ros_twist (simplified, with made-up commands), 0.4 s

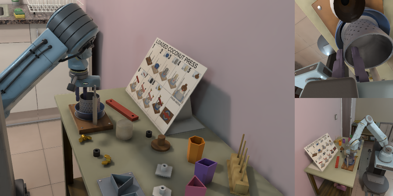R 331 -363 93, 1 0 -100, -25 -97 -1, 15. Camera -684 -166 612, 81 -39 -44, -39 -92 8

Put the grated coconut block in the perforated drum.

twist: {linear: {x: 0.001, y: 0.008, z: 0.046}, angular: {x: 0.00, y: 0.00, z: 0.00}}
gripper: {position: 0.015}
